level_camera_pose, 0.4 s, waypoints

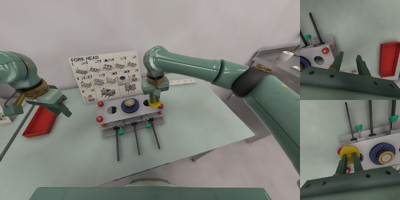R 23 375 328, 1 100 0, -97 1 -26, 18. L -362 347 232, 0 100 -1, -99 0 15, 40. Base. Head 0 49. Camera 552, 0 75 66, 100 0 0
R506594332501600500403501474018 L409587308500600499401500515040 B500500500 E500500

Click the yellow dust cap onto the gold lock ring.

R481594337500600500404501473000 L410587308499600499401499515040 B500501500
